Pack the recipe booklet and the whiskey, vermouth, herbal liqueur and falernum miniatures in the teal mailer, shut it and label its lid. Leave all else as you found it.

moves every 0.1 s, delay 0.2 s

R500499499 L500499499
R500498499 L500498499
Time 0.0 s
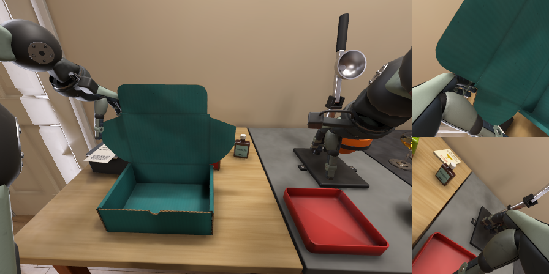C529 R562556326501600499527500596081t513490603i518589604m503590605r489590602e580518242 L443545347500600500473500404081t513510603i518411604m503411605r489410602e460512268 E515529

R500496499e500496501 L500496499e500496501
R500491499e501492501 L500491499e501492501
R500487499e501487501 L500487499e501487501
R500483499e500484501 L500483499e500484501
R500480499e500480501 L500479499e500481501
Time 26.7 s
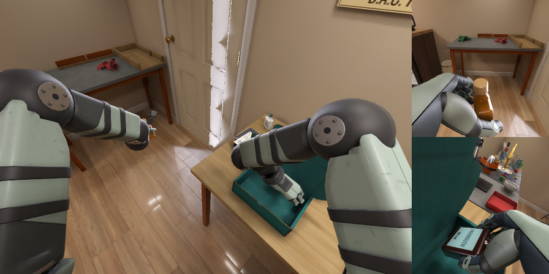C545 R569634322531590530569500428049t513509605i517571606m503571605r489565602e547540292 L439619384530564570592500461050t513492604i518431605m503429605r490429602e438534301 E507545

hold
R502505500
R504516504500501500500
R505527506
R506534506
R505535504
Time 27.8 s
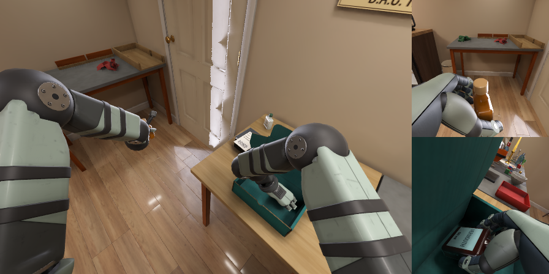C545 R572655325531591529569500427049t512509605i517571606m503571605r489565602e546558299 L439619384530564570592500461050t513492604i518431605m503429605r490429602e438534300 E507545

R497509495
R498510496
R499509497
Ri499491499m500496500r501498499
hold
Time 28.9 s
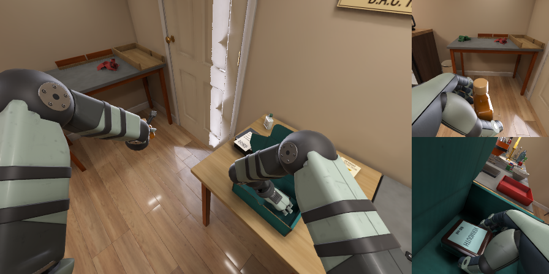C545 R570660324531590530569500427051t514508604i517571605m504572605r489566603e545561300 L439619384530564570592500461050t513492604i518431605m503429605r490429602e439534301 E507545

R501485498t500499500i500501500
R500476498t500495500i500504500m500505500r500506500
R500467498t500491500i500508500m500508500r501513499
R499458497t500489500i500511500m500510500r501518499
R499453496500499501500t500489499i500509500m500511500r501515499
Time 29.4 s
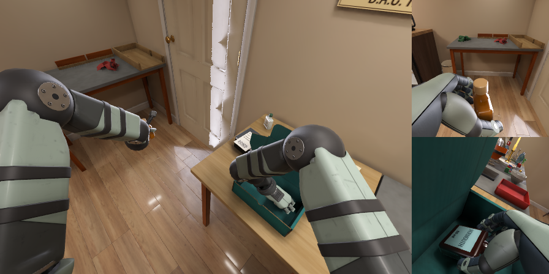C545 R570652324531590529569500427058t513505605i517575605m504575605r488571603e546553297 L439619384530564570592500461050t513492604i518431605m503429605r490429602e438534300 E507545

R500456495501492501500t500490499i500509499m500509500r500510500
R502462494502484501500r500505500
R506464492500477502500
R510462490497472503500
R515457487492471504500
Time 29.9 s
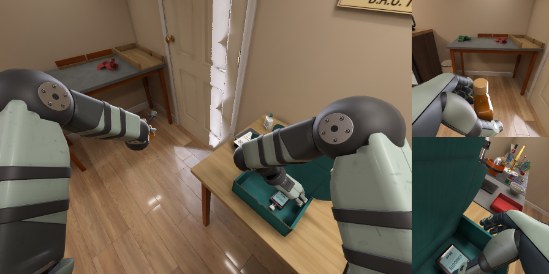C545 R570631322525590535579502439081t513489603i517588605m504589605r489590602e551532287 L439619384530564570592500461050t513492604i518431605m503429605r490429602e438534301 E507545

R518452485488473504500
R520449484485477504500
R521449485483479504500
R523449487482480505500
R525451489481479506500
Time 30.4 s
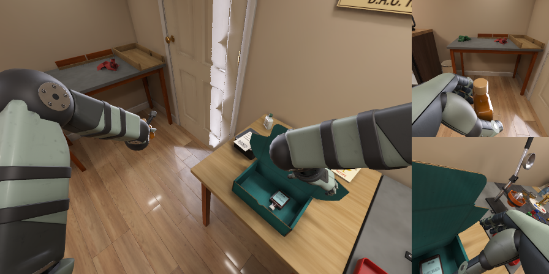C545 R577607316503597524598502480081t513489603i517588605m504589605r489590602e563512263 L439619384530564570592500461050t513492604i518431605m503429605r490429602e438534301 E507545

R529456494482477508500
R533463500483475510500
R537475508485475513500
R540487517488475516500
R542502526492477519500
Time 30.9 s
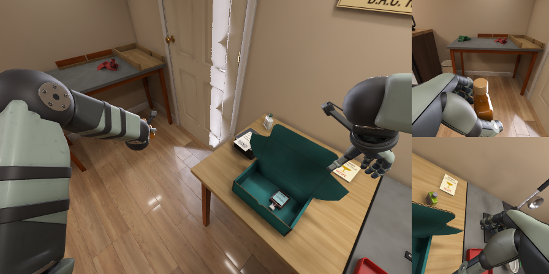C545 R591585312486598490597516517081t513489603i517588605m504589605r489590602e572508249 L439619384530564570592500461050t513492604i518431605m503429605r490429602e438534301 E507545

R542514532495479520500
R539523534499482519500
R535528534503484518500
R532532532506486518500
R530535531508488518500
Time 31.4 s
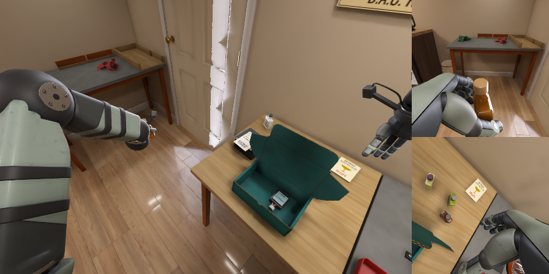C545 R609588325463588471577546544081t513489603i517588605m504589605r489590602e583518262 L439619384530564570592500461050t513492604i518431605m503429605r490429602e438534301 E507545

R528539528511489518500
R525543526515490517500
R522547521520492516500
R518549516524493515500
R512550509528495513500
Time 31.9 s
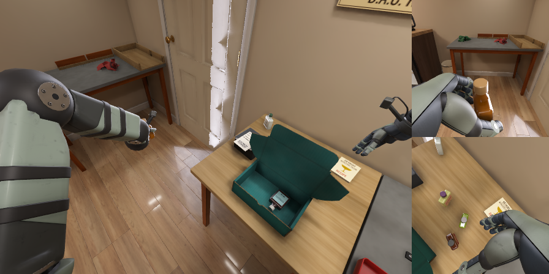C545 R624608340443577473547558567081t513489603i517588605m504589605r489590602e600544274 L439619384530564570592500461050t513492604i518431605m503429605r490429602e438534301 E507545

R508549505531497511500
R503545503531498508500
R501541501529499505500
R499534501526500503500
R500528500522500502500
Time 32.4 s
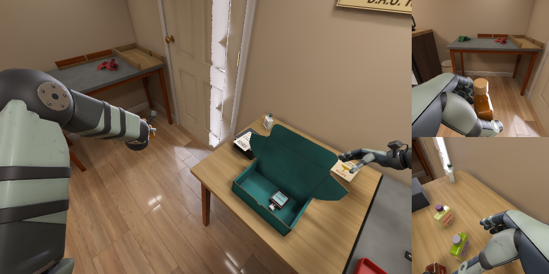C545 R630634346429570501529528592081t513489603i517588605m504589605r489590602e616572265 L439619384530564570592500461050t513492604i518431605m503429605r490429602e437534301 E507545

R499517500513500501500
R498507499505500501500
hold
hold
hold
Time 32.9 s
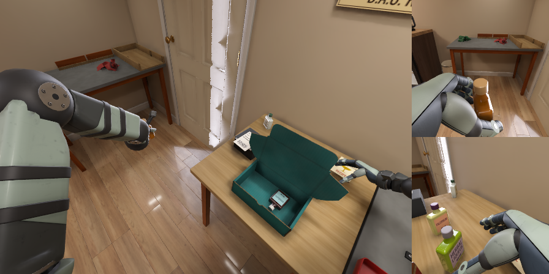C545 R631646347426564521527500596081t513489603i517588605m504589605r489590602e617590261 L439619384530564570592500461050t513492604i518431605m503429605r490429602e437534301 E507545

hold
R498498498
R497497498
hold
R497498499
hold
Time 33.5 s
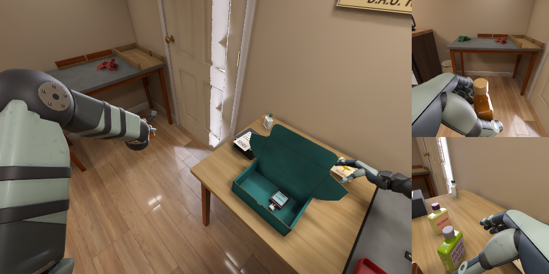C545 R630646347426564520527500596081t513489603i517588605m504589605r489590602e617589261 L439619384530564570592500461050t513492604i518431605m503429605r490429602e438534301 E507545

hold
R492502501t499505502i500497501m500498500r500497500
R485506504t499507502i500495501m500495500r500495500
R480509506500499500500
R478511507i500498500m500495500r500495500
R479512506i500501499m500495500r500495500
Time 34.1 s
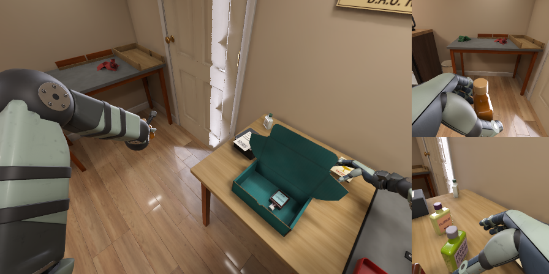C545 R628647348426564521527500596081t512493604i517585606m504587605r489588602e617589261 L439619384530564570592500461050t513492604i518431605m503429605r490429602e438534301 E507545

R481511504m500495500r500495500
R486508502t500502500m500495500r500495500
R489506501t500502499i500503498m500495500r500495500
R493503500i501508498m500495500r500495500
Rt500502499m500495500r500495500
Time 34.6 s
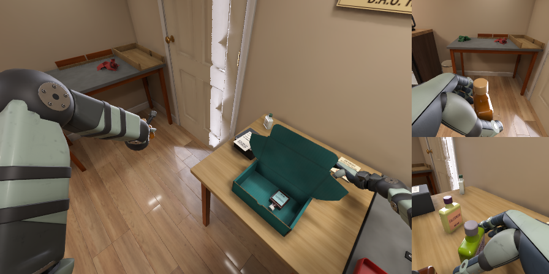C545 R618654352426564520526500596069t512498605i517579607m504579605r489580602e616591263 L439619384530564570592500461050t513492604i518431605m503429605r490429602e438534301 E507545

Rt500504500m500495500r500495500 Li498508499m501505500
Rt500505500i500503499m500495500r500495500
Rt500506500m500495500r500495500
Rt500505500m500495500r500495500
R499498499t500505500m499500500r500495500
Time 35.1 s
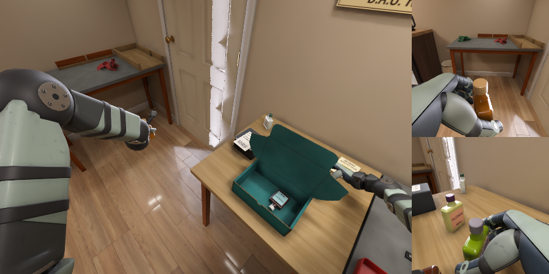C545 R617655352426564520526500597065t512502604i518587605m504572605r489573602e616591263 L439619384530564570592500461050t513492604i517431605m504429606r490429602e438534301 E507545

Rt500501500m499500500r500502500
Rt500507500i500497501m500499499r500505500
Rt501512500i500494502m500496500r500504500
Rt501515499i500492502m500495499
Rm500494499r500499500
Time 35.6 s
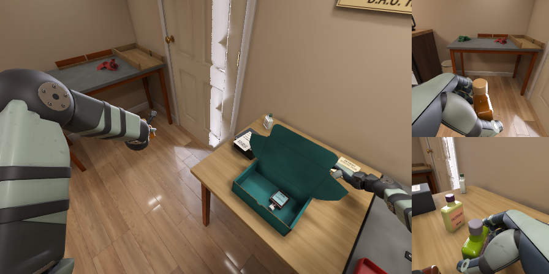C545 R617655352426564520526500596059t512506604i518585606m503570605r489572602e616591263 L439619384530564570592500461050t513492604i516431605m504429606r490429602e438534301 E507545

Ri500496501m500491499r500498500
Rt500511499i500497500m501489498
Rt499512499r500498500
hold
hold
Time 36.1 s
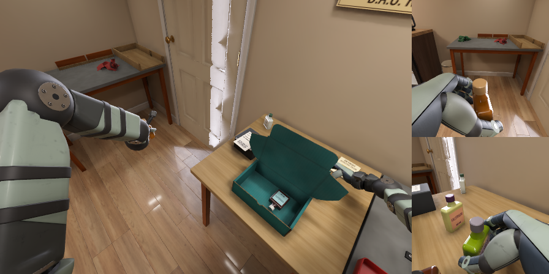C545 R617655352426564520526500596052t514510605i518577607m503571605r489572602e616591263 L439619384530564570592500461050t513492604i516431605m504429606r490429602e438534301 E507545

R499485499
R499472499501499499500
R499463499502497495500
R498463500502495491500
R499458506504491485500 Lt500485499i501508500m500504499
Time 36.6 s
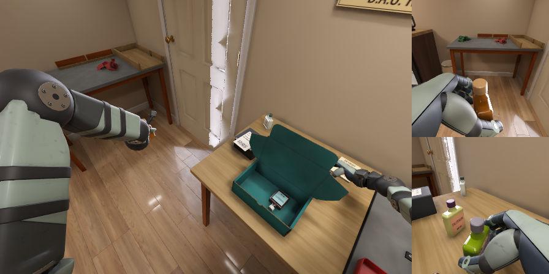C545 R617650352426564520526500597052t513510605i518576607m503571605r489572602e617586261 L439619384530564570592500461050t513492604i516431605m504429606r490429602e438534301 E507545

R500453513505486480500
R500448519504485482500
R499445521503487486500
R491445516503489490500
R482445509503490492500
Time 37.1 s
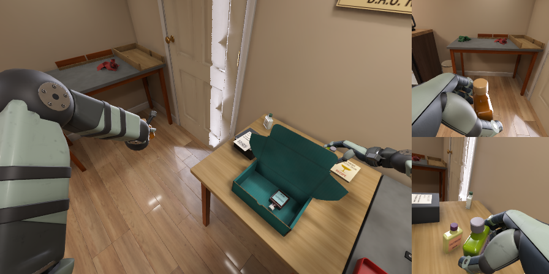C545 R618626358443581512504489599052t513510605i518576607m503571605r489572602e615567266 L439619384530564570592500461050t513492604i518431606m504428606r490429602e438534301 E507545

R472447500503492493500
R465450494503493493500e495463487
R460455489503495494500
R457458486503495494500
R456461484503496495500t498512498r501498500
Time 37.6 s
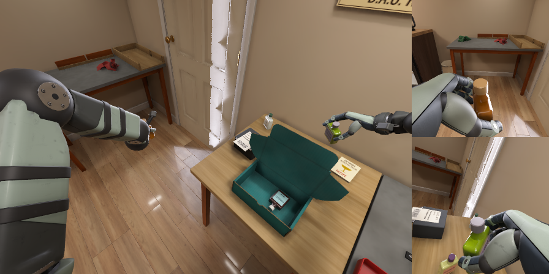C545 R609602361453588508488485598052t513510605i518576607m503571605r489572602e612552264 L439619384530564570592500461050t513492604i518431606m504428606r490429602e438534300 E507545

R455463482502497495500
R454466480502497495500
R453468479502497495500
R452472476503497493500
R451478474504496491500
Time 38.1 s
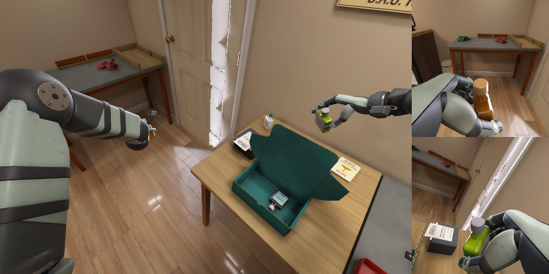C545 R587583353461592509480482596052t513510604i518576607m503571605r490572602e610536253 L439619384530564570592500461050t513492604i518431606m504428606r490429602e438534301 E507545

R452492470505494487500 Lt502486499i499509499m500505499
R455507467506493483500e490484486
R466526468507492480500e499496492
R478541471508492479500e508509501
R490550475507493479500e514519509
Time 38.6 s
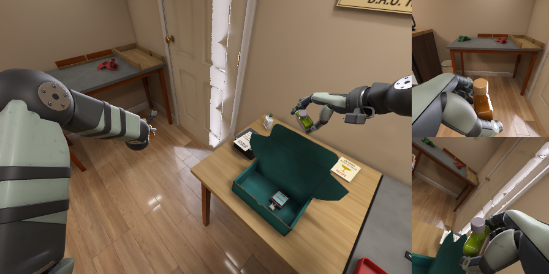C545 R564577340479597514468479593052t512510604i518576607m503571605r490572602e605526243 L439619384530564570592500461050t513492604i517431605m504429605r490429602e438534301 E507545

R498553479507493480500e511517513
R503555483506494482500e506513515
R505555484506494483500e503512518
R506555485506494483500e503515522
R508555486506494482500e502520528
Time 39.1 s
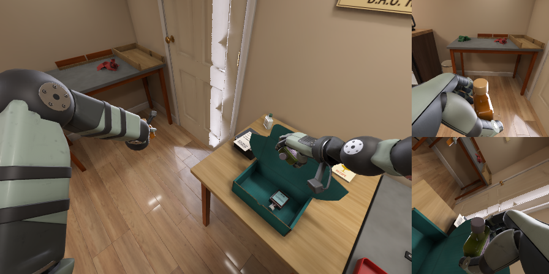C545 R560605327514595527448484584052t513510604i518576607m503571605r490572602e610533247 L439619384530564570592500461050t513492604i517431605m504429605r490429602e438534301 E507545

R509554487505494482500e499523532
R508551489506494482500e502528531
R507542492506493482500
R506531494505494484500
R504516496503496490500
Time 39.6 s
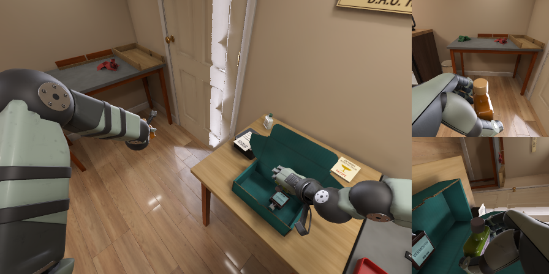C545 R565632321539583539435494576052t513510604i518576607m503571605r490572602e611546261 L439619384530564570592500461050t513492604i517431605m504429605r490429602e438534301 E507545

R501505497
Rt500512499
hold
hold
R500499500
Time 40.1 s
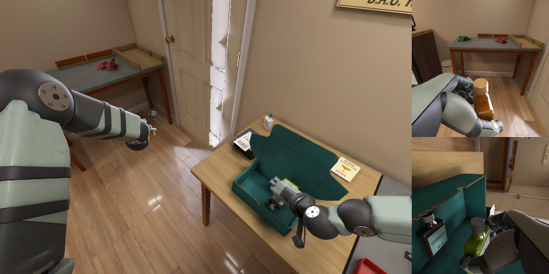C545 R566639320546577544431500573052t513510604i518576607m503571605r490572602e612551263 L439619384530564570592500461050t513492604i517431605m504429605r490429602e438534301 E507545

R500504499
R501513497
R504522497
R506527500
R506527502
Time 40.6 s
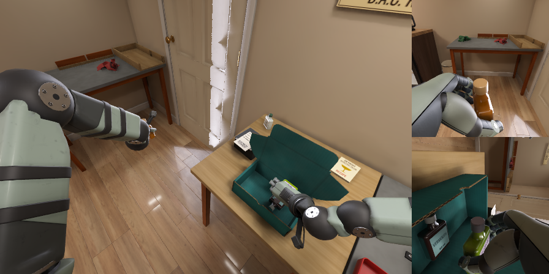C545 R567642320546577544431500573052t514510604i518576607m503571605r490571602e615557263 L439619384530564570592500461050t513492604i517431605m504429605r490429602e438534301 E507545

R504523503
R502518501
R500513500e498515504
R499509499
hold
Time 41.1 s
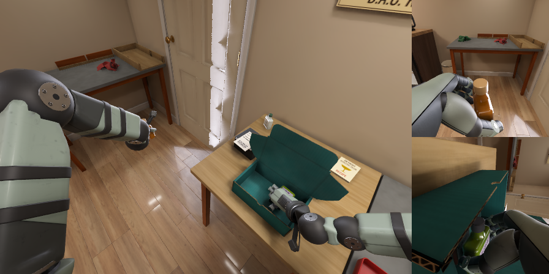C545 R569654321546577544431500573052t514510604i518576607m503571605r490571602e615566265 L439619384530564570592500461050t513492604i517431605m504429605r490429602e438534301 E507545

Rt497512499
hold
hold
hold
hold
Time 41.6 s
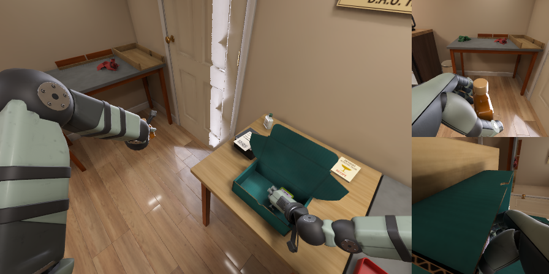C545 R569656321546577544431500573052t513510604i518576607m503571605r490571602e616569266 L439619384530564570592500461050t513492604i517431605m504429605r490429602e438534301 E507545

R501500498
Lt500485499
hold
hold
R500498499t499506499m500495499r500499500
R500496499t500501500m500499500r500499500
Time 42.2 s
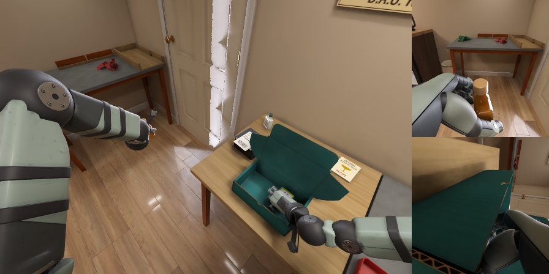C545 R569656321546577544431500573052t513509604i518576607m503571605r490571602e616569265 L439619384530564570592500461050t513492604i517431605m504429605r490429602e438534301 E507545

R499495499t500499500i500501500m500501500r500501500
R499495498
R499491498t500499500i500502500m500501500r500502500
R499485497i500502500m500501500r500502500
R497476496t499495500i500504499m500505500r500506500
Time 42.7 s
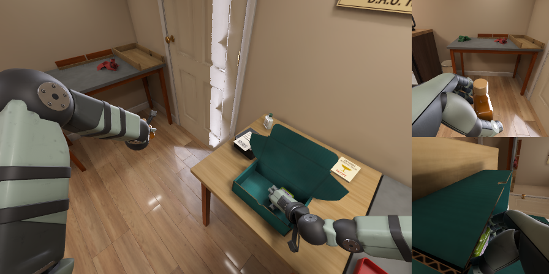C545 R569655321546577544431500573055t513508604i518577607m503573605r490572602e616568265 L439619384530564570592500461050t513492604i517431605m504429605r490429602e438534301 E507545

R494468495t499488500i500507499m500510500r500510500
R492458495499500504500t500486500i500508498m500513500r500513500
R492450496497500508500t500486499m500513500
R496445501494499511500i500504499r500508499
R499443506492497511500
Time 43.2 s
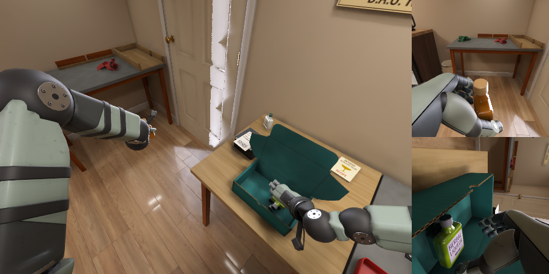C545 R567641320544578544431498572073t512497605i518585606m503582606r490582603e616556261 L439619384530564570592500461050t513492604i517431605m504429605r490429602e438534301 E507545

R500442511490495511500e497472467
R500442512490494510500i500501500
R501443514489494510500
R501444515488494510500
R504445517487495512500
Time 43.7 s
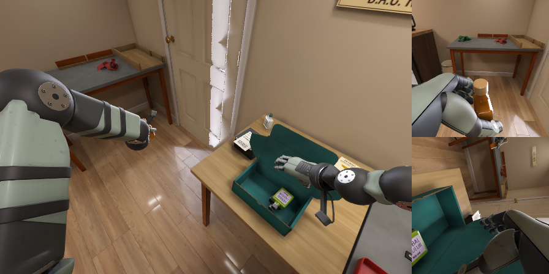C545 R566613324526590534427495569081t513490603i518588604m503590606r490590602e613538245 L439619384530564570592500461050t513492604i517431605m504429605r490429602e438534301 E507545

R509447520485497514500
R519456524482501517500
R529468528480505519500
R538489530481511520500 Lt502485498i501508499m499504499r500502500
R543509529482515520500
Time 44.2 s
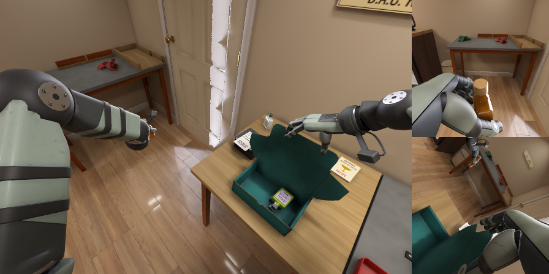C545 R570587334502599511425494566081t513489603i518588605m503590606r490590602e608530246 L439619384530564570592500461050t513492604i517431605m504429605r490429602e438534301 E507545

R545524525485518519500
R544531522488520518500
R540537520490522517500
R536541519492523517500
R532544518494525517500
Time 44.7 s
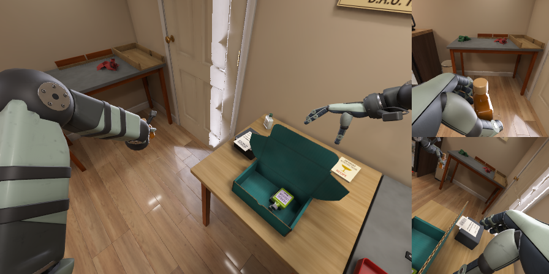C545 R591593348463592485451494587081t513489603i518588605m503590606r490590602e609546264 L439619384530564570592500461049t514492604i518431605m503428605r489429602e438534300 E507545

R529547516496526518500
R525549514498526518500
R523551512500527517500
R519552512502527517500
R516553511503526518500
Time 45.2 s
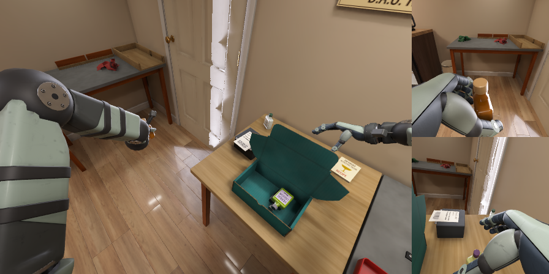C545 R606617358433574501496494600081t513489603i518588605m503590606r490590602e616570265 L439619384530564570592500461049t514492604i518431605m503428605r489429602e438534300 E507545

R510553511503524518500
R505551511503522518500
R497544510502517516500
R492535507501512513500
R492519503500506508500
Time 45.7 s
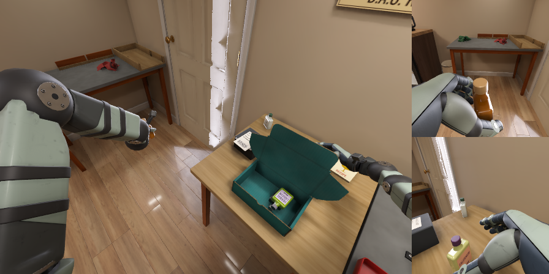C545 R612643366421550536540497592081t513489603i518588605m503590606r490590602e614594265 L439619384530564570592500461049t514492604i518431605m503428605r489429602e438534301 E507545

R496506500 Lt500486499i499509500m500505500
hold
hold
hold
hold
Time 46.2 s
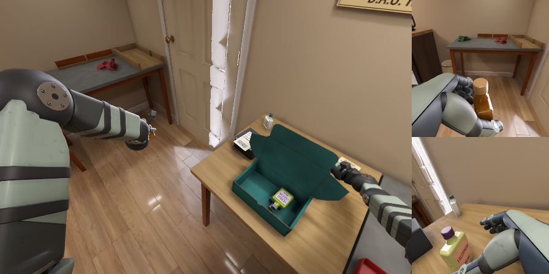C545 R611650368420542542547501588081t513489603i518588605m503590606r490590602e611600266 L439619384530564570592500461050t513492604i518431606m503429606r489429602e438534301 E507545

hold
R497498499
hold
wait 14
R494502502t500508502i500497501m500497500r500496500
R488505505t500510502i500495501m500495500r500494500
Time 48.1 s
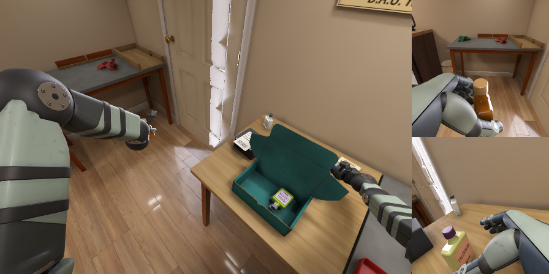C545 R610650368420542542547501589081t513489603i518588605m503590606r490590602e611599266 L439619384530564570592500461050t513492604i518431606m503429606r489429602e438534301 E507545

R483507507500499500500t500509501i500495500r500494500
R483507507t500505500i500498500m500496500r500494500
R483507507500499499500t500503500i500501499m500496500r500494500
R485506506t500504500m500496500r500494500
R488505505t500504500m500496500r500494500
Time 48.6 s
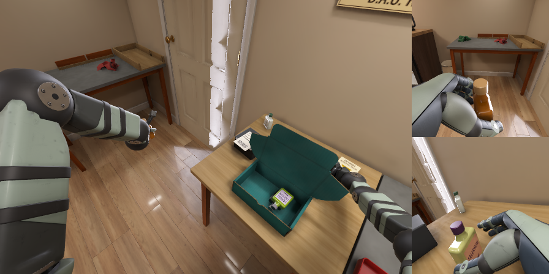C545 R603654371419542541545501589069t513500605i518579607m503584606r490581602e608602269 L439619384530564570592500461050t513492604i518431606m503429606r489429602e438534301 E507545

R491503503t500504500m500496500r500494500
R494500501t500504500i500508498m500496500r500494500
Rt500504500m500496500r500494500
Rt500504500m500495500r500495500
Rt500504500m500495500r500495500
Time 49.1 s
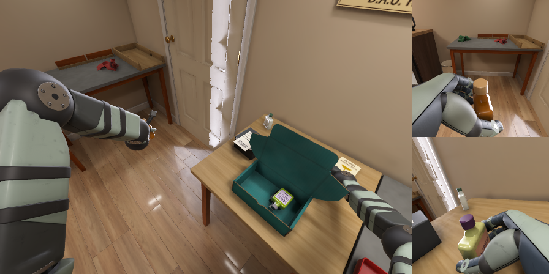C545 R599656373419543541545500589063t513505605i518584606m503578606r490572602e606603271 L439619384530564570592500461050t513492604i518431606m503429606r489429602e438534301 E507545

Rt500499500m500495500r499500500
Rm500495500
Rm500495500
Rt500499500m500495500
Rm500498500
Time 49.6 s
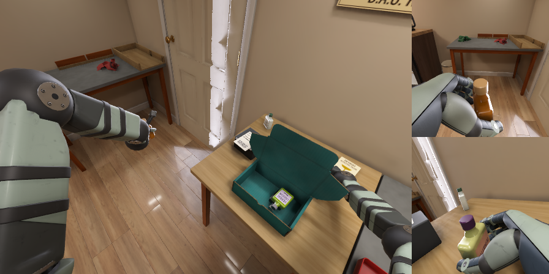C545 R599656373419543541545500589061t513505605i518587605m504571606r489571602e606603271 L439619384530564570592500461050t513492604i518431606m503429606r489429602e438534301 E507545

Rt500505500i500498501r500502500
Rt501512499i500494501m500499499
Rt501516499i500492502m500497499
Rm500495499
Rt500512499i500494501m500490499r501497500
Rm500488498
